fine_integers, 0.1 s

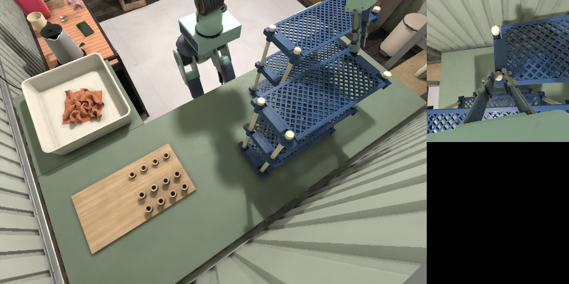R 638 241 1206, 49 8 -87, 16 -99 0, 22. Base. Camera 884 -534 1738, -34 23 -91, 54 84 1
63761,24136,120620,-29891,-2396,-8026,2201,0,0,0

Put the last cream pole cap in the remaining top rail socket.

63990,24072,118173,-30100,-2434,-7463,149,0,-20,0
